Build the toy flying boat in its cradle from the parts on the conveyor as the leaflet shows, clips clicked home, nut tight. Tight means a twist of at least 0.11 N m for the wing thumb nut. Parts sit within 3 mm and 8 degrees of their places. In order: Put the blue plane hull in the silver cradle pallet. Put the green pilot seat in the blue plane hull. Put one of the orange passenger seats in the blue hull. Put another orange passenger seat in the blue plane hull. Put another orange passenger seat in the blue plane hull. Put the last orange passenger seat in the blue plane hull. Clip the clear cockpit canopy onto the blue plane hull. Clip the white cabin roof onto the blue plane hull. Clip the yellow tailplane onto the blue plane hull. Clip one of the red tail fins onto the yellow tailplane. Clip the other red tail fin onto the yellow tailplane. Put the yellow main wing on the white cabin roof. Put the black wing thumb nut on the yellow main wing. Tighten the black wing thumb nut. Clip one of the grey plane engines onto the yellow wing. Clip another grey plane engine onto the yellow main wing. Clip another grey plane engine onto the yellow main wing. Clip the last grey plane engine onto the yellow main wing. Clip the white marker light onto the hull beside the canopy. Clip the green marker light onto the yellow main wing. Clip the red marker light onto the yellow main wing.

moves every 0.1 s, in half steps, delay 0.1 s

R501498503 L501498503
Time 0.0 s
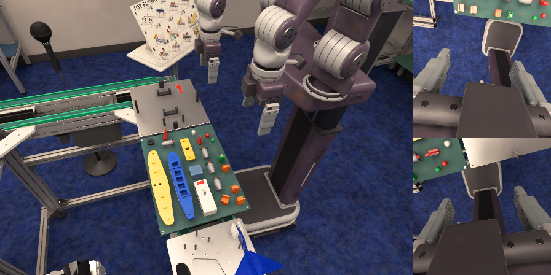C549 R502634443500600500475500597094e534521471 L531615370500600500475500597094e574511397

B501505501
B505516504
B510531509
B514544513
B516552514
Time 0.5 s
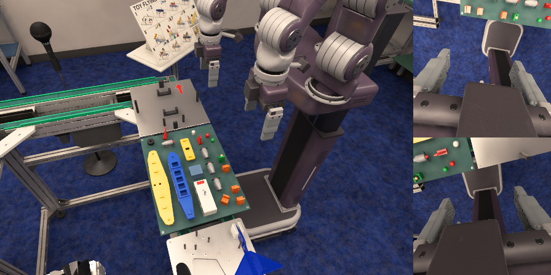C549 R502634435500600499473501596094e533521464 L532614362500600500474500597094e574511390

R501500487 B517554515
B516550514
L502496510 B513540511
B508526507
B503511503
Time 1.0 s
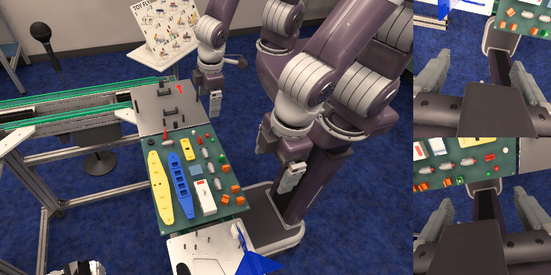C549 R502634400500600500468500595094e532521432 L536615329500600501469499595094e577510360

hold
hold
hold
hold
hold
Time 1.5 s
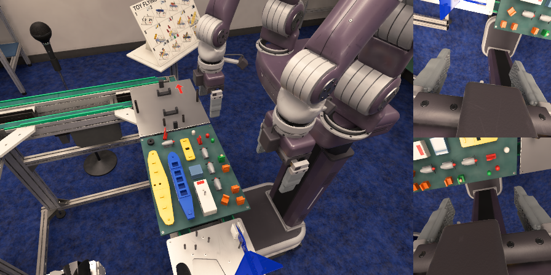C549 R502634402500600500468500595094e532521431 L536615331500600500469500595094e577511360

hold
hold
hold
R497498497500492500500 L516498489
R493498486500482500500 L533498471
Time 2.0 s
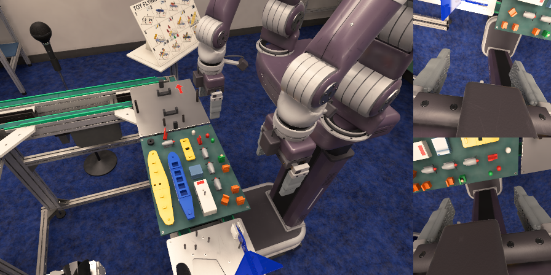C549 R502634401500600500468500595094e532521431 L536615330500600501469500595094e577511359

R489500475500470500500 L544498456
R485500469500464500460 L551500448
R483498469500462500460 L557500444
R482498470500462500468 L558498443
R482498470497462501500 L557498444
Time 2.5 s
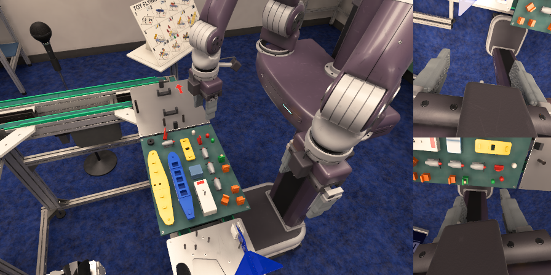C549 R498634394500600500442500581054e530524427 L548615317499600501469499595094e579511357

R482500470497462501500 L556498448
R484500471500462500500 L551498455
R484498471500462500500 L540498463
R482498470498464499500 L524498480
R482500472498464499500 L510498493
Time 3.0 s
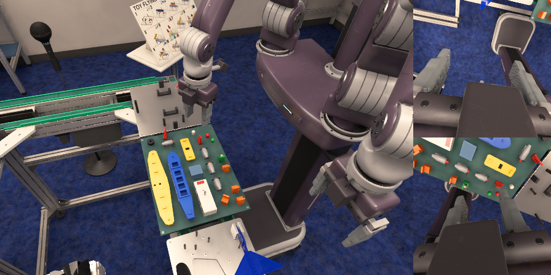C549 R494634386500600500418500557050e527527422 L559615305499600501469499595094e581511351

R482498472499462502500
R482498472499462502500
R484500471500462500500
R485504469498462499500
R483508469497462501500
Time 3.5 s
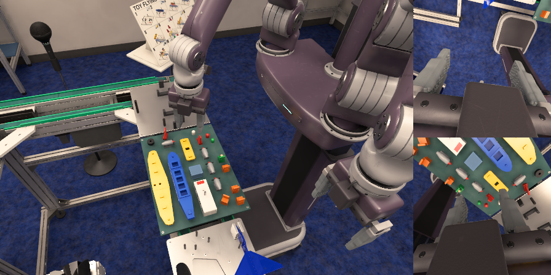C549 R489634377501600501403501525050e523532418 L560615304500600501469499595094e581512351

R482514470499462502500
R483524473499462502500
R483536473498464499500
R484556471498464499500
R483574473499464502500
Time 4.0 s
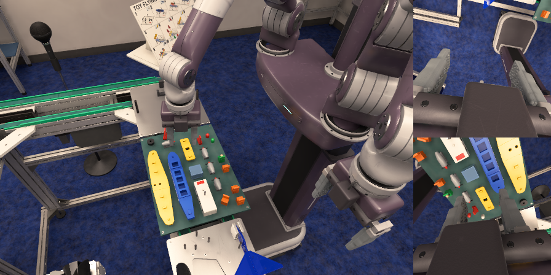C549 R484641369501600500400501491050e519540411 L560615304500600501469499595094e581512351

R486592478499470502500
R489600484497478501500
R495598491497486501500
R499586497
R502564501499498502500
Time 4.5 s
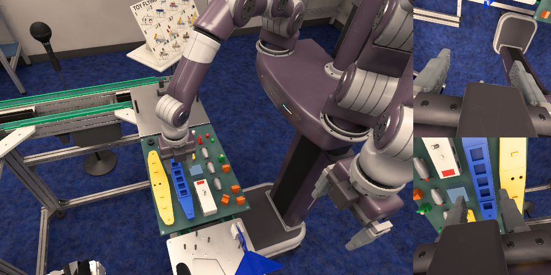C549 R481668364501600501405501469050e512562402 L560615304500600501469499595094e581512351

R501542503
R501520503
R501506503
hold
hold
hold
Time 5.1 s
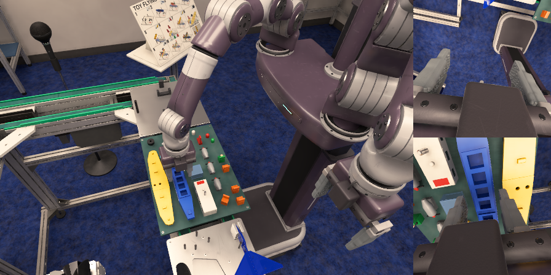C549 R481674364500600500405500469050e511566400 L560615304500600501469499595094e581512351

hold
L502498505
R502496505 L502496505
L502496505
hold
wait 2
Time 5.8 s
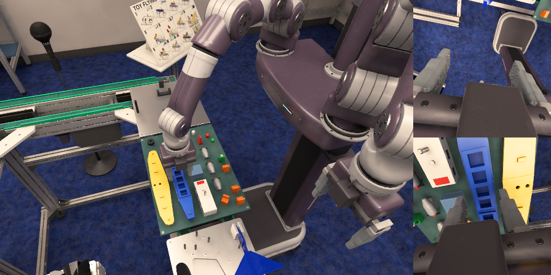C549 R481673364500600500405500469050e511566401 L560614305500600501469499595094e581511351

R501510498
R502520496497500501500
R501526498
R501526503
R501524503
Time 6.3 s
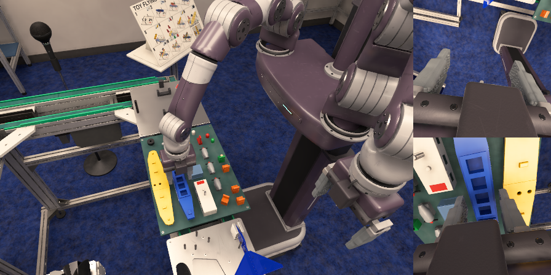C549 R481678363500600500405500469050e511569400 L560615304500600501469499595094e581511351

R501518503
R501512503
R501506503
hold
hold
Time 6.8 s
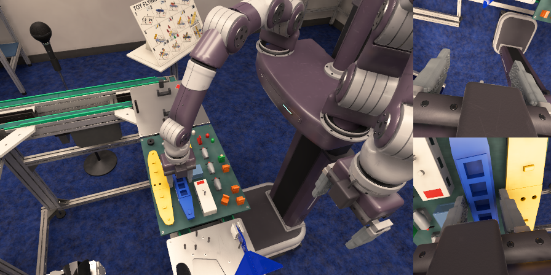C549 R481682363500600500405500469050e510573399 L560615304500600501469499595094e581511351

R501498503500500500478
hold
hold
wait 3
R501476507
R498454519
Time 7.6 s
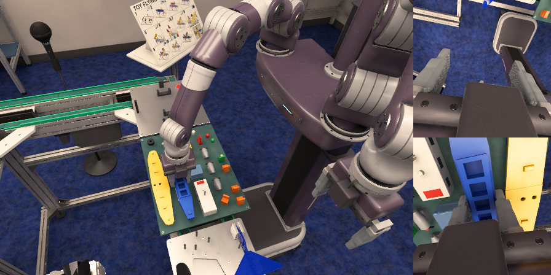C549 R481682363500600500405500469040e510573399 L560615304500600501469499595094e581511351

R491442544
R487446573
R485462594
R481480603
R479494607
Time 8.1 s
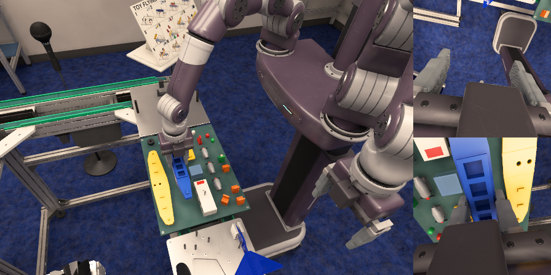C549 R478671379500600499405499469040e507557410 L560614305500600501469499595094e581511351

R480496605
R480496605
R482496606
R481498607
R479498607
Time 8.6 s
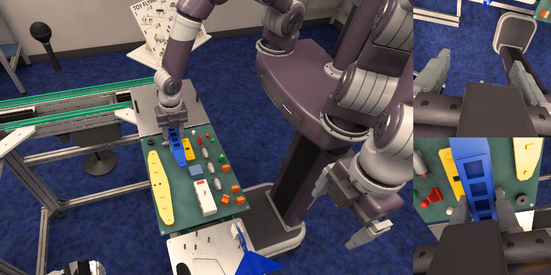C549 R473670403500600499405500469040e502552422 L560615304500600501469499595094e581511351

R479498607
R480498605
R480496605
R482496606
R482498606
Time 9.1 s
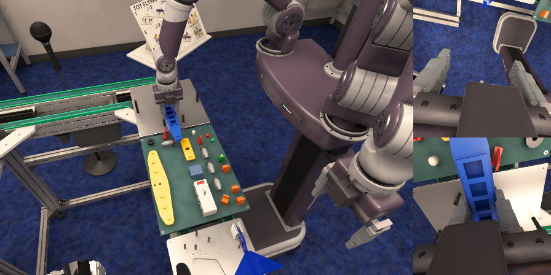C549 R467670430500600499405500469040e497550439 L560614305500600501469499595094e581511351

R482498601
R481500592
R484500580
R489502559
R494502539
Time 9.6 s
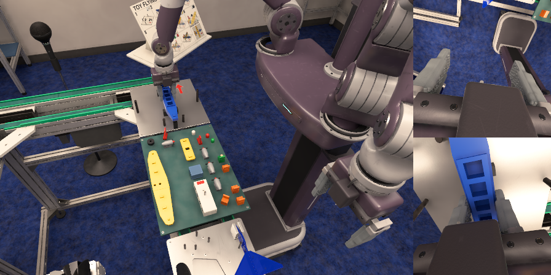C549 R462671455500600499405500469040e493551456 L560614305500600501469499595094e581511351

R497500521
R501498507500498500500
hold
hold
hold
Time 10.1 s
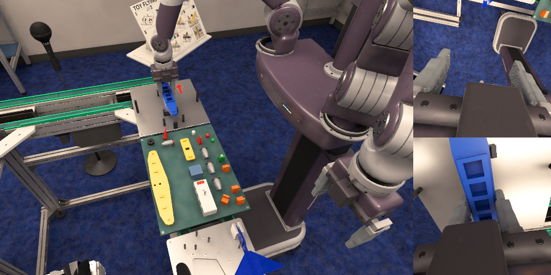C549 R461671460500600500405500468040e493552459 L560614305500600501469500595094e581511351

hold
hold
hold
R501496498
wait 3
R501500503
R501504503499502502500
R501504503
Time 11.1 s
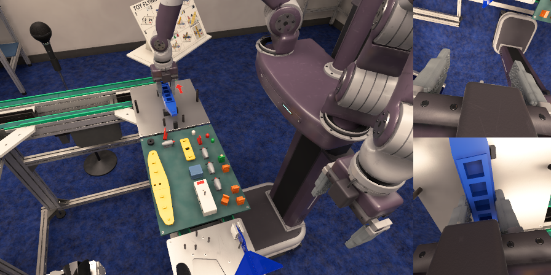C549 R461671459500600500405500468040e493552459 L560614305500600501469500595094e581511351

R502506501
R502510501
R502518501
R502520501
R502520501
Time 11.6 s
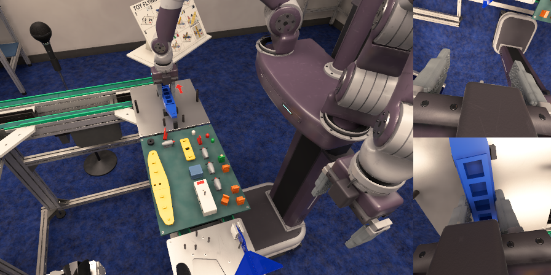C549 R461675460499600499405499469040e492555460 L560614305500600501469500595094e581511351

R502516501
R502510501
R503506499
R503504499
hold
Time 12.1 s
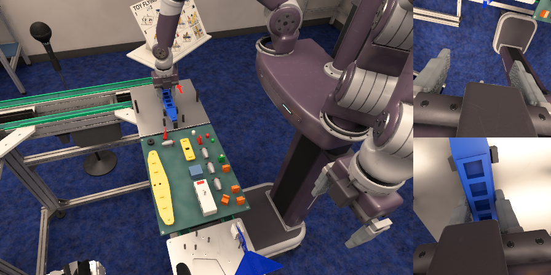C549 R461679460499600499405499469040e490558460 L560614305500600501469500595094e581511351

hold
R502500501
hold
R502502501500500500514
R502502501500500500510
R502500501
hold
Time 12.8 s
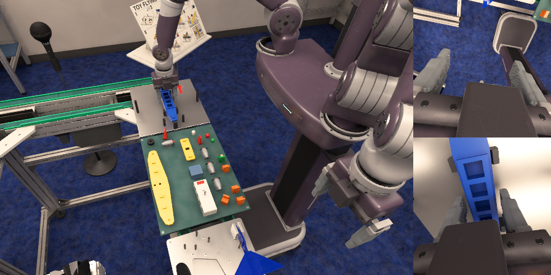C549 R461680460500600500405500469050e490559459 L560614305500600501469500595094e581511351

R502494501
R502472501
R507452494
R529456465
R553474434500500500482
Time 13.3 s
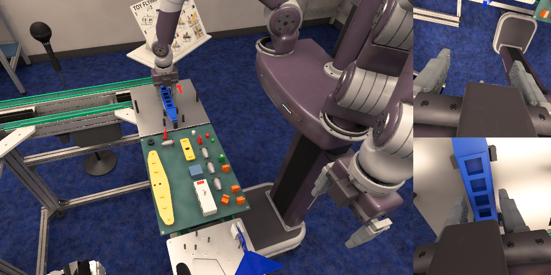C549 R461675459499600500405499469050e492554459 L560614305500600501469500595094e581511351

R566488415
R569494412
R569498412e520486430 Le499500502
R569500412
R569500412
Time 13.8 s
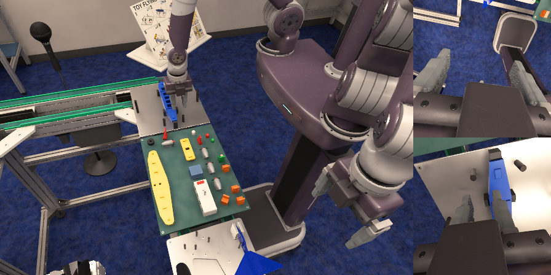C549 R477671439499600500405499469032e498548444 L560615305500600501469500595094e581512351

R568500414
R571500413
R571498413
R569498412
R569500412
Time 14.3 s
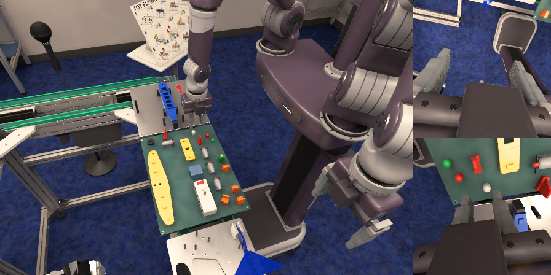C549 R496671413499600500405499469032e511546421 L560614305500600501469500595094e581512351

R569500412
R568500414
R562502423
R553506434497500497500
R534516458
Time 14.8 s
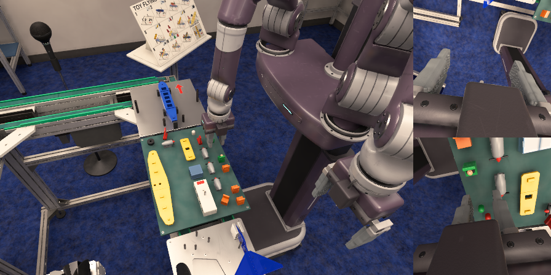C549 R512672391499600500405499469032e524548406 L560615304500600501469500595094e581512351

R517524481
R506518496
hold
hold
hold
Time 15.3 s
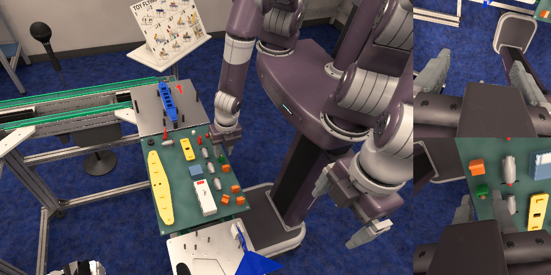C549 R515676387500600499405500469032e525551403 L560614305500600501469499595094e581512351

R501514503
R499526502501498503500
R498528504
R501522503
R501514503
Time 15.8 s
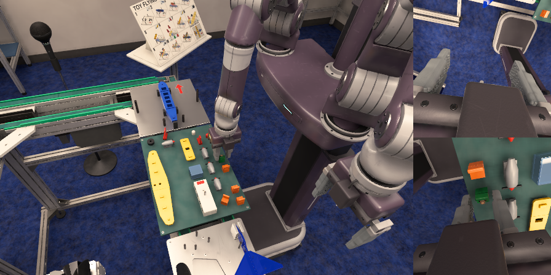C549 R515680387499600500405499469032e524555401 L560614304500600501469499595094e581512351

R501506503
hold
R501500503
R501500503498500499477
hold
